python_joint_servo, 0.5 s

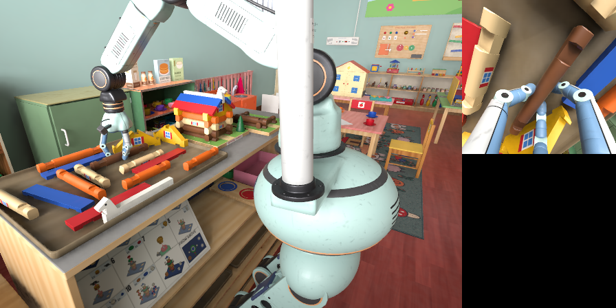R joints -13 45 86 -2 42 14, 539 135 844, 0 0 -100, 100 1 0, 30, tips 0 -14 149, 21 17 148, -21 17 148. Torso joints 281. Base. Camera -217 603 1197, 51 -76 -40, -83 -56 1
arm.servo_j([-0.234, 0.784, 1.495, -0.038, 0.737, 0.246])
arm.gripper.move(0.030)
arm.move_thumb(0.000, -0.014, 0.149)
arm.move_index(0.021, 0.017, 0.148)
arm.move_middle(-0.021, 0.017, 0.148)
torso.move(0.281)
base.move(0.000, 0.000, 0.000)

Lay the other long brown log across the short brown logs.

arm.servo_j([-0.234, 0.762, 1.497, -0.038, 0.757, 0.246])
arm.gripper.move(0.014)
arm.move_thumb(0.000, 0.007, 0.134)
arm.move_index(0.010, -0.007, 0.138)
arm.move_middle(-0.010, -0.007, 0.138)
